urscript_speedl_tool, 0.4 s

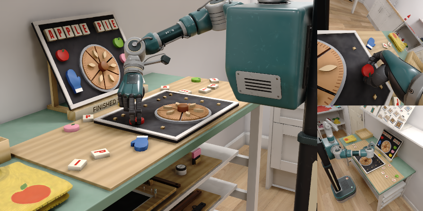R -76 442 1261, 0 100 -3, -8 -3 -100, 43, tips 14 18 124, 24 75 126, 7 77 126, -9 40 59, -22 40 53. Base. Camera 480, -1 30 95, 100 2 0

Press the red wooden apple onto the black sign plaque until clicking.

speedl(in_tool([0.000, -0.001, -0.027, 0.00, 0.00, 0.00]), a=5)
rq_move(107)
set_thumb([0.000, -0.018, 0.000])
set_index([0.000, 0.015, 0.000])
set_middle([-0.001, 0.018, -0.002])
set_ring([0.000, 0.000, 0.005])
set_little([-0.001, 0.000, 0.005])
set_base([0.000, 0.000, 0.000])
